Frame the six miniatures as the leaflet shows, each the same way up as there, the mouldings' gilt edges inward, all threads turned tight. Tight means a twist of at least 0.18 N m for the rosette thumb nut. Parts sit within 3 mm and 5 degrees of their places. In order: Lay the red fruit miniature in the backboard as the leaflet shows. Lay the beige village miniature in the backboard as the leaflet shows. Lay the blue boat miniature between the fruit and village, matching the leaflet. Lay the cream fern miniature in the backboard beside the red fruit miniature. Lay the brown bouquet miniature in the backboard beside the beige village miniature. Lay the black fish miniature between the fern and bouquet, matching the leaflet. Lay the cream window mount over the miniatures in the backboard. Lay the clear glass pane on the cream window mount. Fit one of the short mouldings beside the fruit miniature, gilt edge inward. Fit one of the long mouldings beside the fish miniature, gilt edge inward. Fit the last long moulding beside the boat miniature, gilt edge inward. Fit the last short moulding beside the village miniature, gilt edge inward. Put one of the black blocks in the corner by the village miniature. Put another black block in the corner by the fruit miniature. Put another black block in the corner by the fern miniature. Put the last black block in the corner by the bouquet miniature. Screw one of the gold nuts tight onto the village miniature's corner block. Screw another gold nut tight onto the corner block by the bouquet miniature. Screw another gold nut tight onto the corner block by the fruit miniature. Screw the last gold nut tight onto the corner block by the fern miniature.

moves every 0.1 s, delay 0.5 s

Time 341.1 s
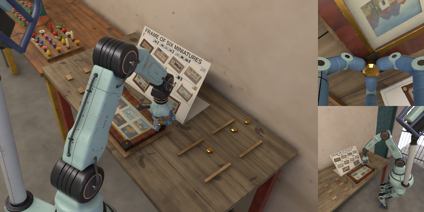C544 R507760487500600500549500587021t500482632i516509632m484510632e472636437

R500499500500555500500
R500499500500554500500
R500499500500555500500
R500499500500554500500
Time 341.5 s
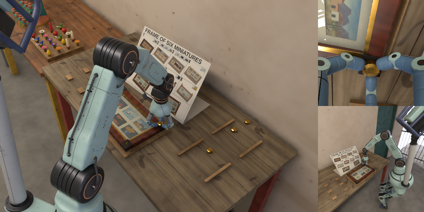C544 R507760487500600500597500523021t500481632i516508632m484509632e472636437

R500499500500554500500
R500500500500555500500
R500500500500555500500m505495496
R500499500500551500500
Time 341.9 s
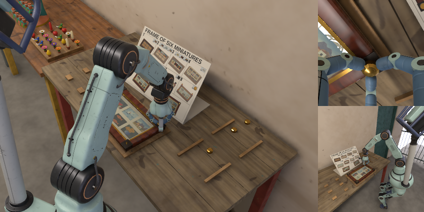C544 R507760487500600500582500443021t500481632i516508632m484509632e472636437

R500499500500543500500
R500499500500530500500
R500499500500514500500
hold
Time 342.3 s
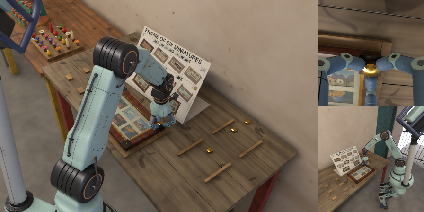C544 R507760487500600500514500401021t500481632i516508632m484509632e472636437

hold
hold
Rt500503498i495498497m505496497
Rt500502499m504496498
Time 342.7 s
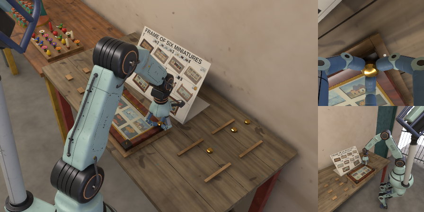C544 R507760487500600500460500408021t500481632i515508632m483509632e472636437

R501499500
Ri496498497
Rm504496497
Rt500503498i495498497m505496496
Rt500504498m506495496
R500499501500493500500t500502499i497499498m503498498
R500498501500481500500t500499500i500499500m500500501
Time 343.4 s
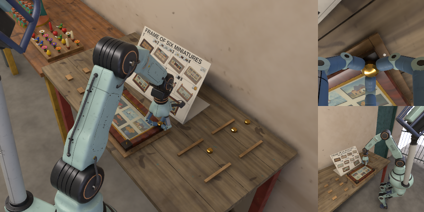C544 R507760487500600500460500409021t500481633i515508632m483509633e472636437

R501498500500467500500t500497500i502501500m498501500
R500498500500453500500t500495500i504501500m497502500
R500499500500446500500m497502499
R500500500500444500500
R500500499500444500500i502501500m499501500
R500500499500443500500m500501500
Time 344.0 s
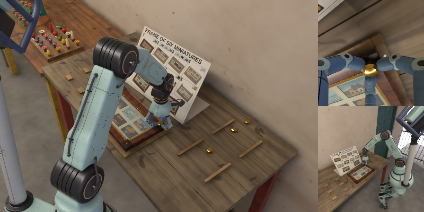C544 R507760487500600500472500404022t500481633i516510632m482509633e472636437

R500500500500443500500i501501500
R500500500500444500500
R500500500501443500500
R500500500501444500500
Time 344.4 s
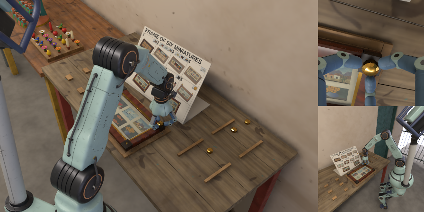C544 R507760487500600500547500412030t500476633i519510632m479511633e472636436

R500500500500443500500
R500500500500443500500
R500500500500443500500
R500500500500444500500
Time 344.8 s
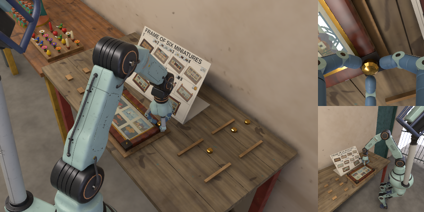C544 R507760487500600500598500478032t500475633i520511632m479511633e472636436

R500500500500444500500
R500500500501444499500
R500500500501444499500
R500500500500443500500
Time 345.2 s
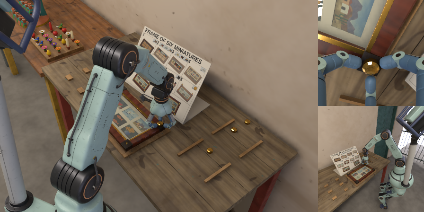C544 R507760487500600500581500559032t500475633i520512632m479512633e472636436

R500500500500443500500
R500500500500444500500
R500500500500443499500
R500500500500444499500
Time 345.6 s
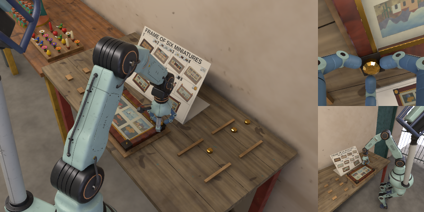C544 R507760487500600500509500600032t500475633i520512632m479512633e472636436

R500500500500444500500
R500501500500443500500
R500501500501448500500
R500501500501456500500
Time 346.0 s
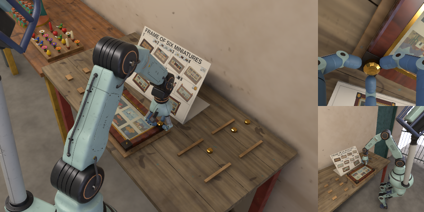C544 R507759487500600500430500572032t500475633i520512632m479512633e472636436

R500501500500469500500
R500501500500486500500
hold
hold
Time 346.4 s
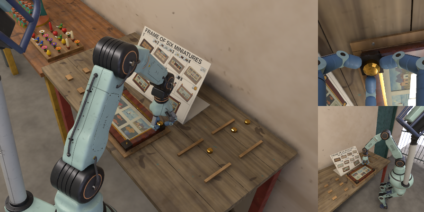C544 R507760487500600500400500495032t500475633i520512632m479512633e472636437

Rt500506500i496498500m505498500
hold
Ri496498500
Rt500504500i496498500m500500499
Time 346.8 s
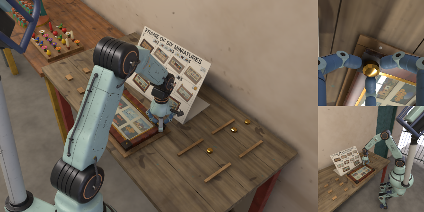C544 R507760487499600500413499450032t500475633i520512632m479512633e472636437

Rt500499499i499500499m501499499
Rt500503497i494497496m507496496
Rt500506495i490494492m513493492
Rt500507496i489494493
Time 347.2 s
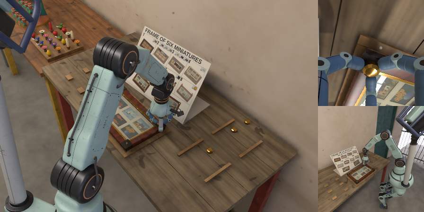C544 R507760487500600500413500450024t500481633i517510633m482510633e472636437

R500499500500502499500i490494494
R500499500500513500500i490494493m511493492
R500499500500526500500i490495494m511493493
R501498500500540500500m510493493
R501498500500550500500t500507496m511493493
R501498500500555500500i489495493
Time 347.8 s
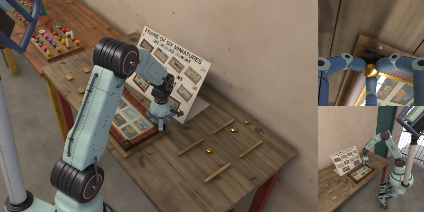C544 R507760487499600500413500450020t500482631i515509631m484510632e472636437

R500499500500555500500t500508495i488494491m512491491
R500499500500556501500t500509494i486493490m514490490
R501498500500555501500i485492490m514490489
R501498500499555501500
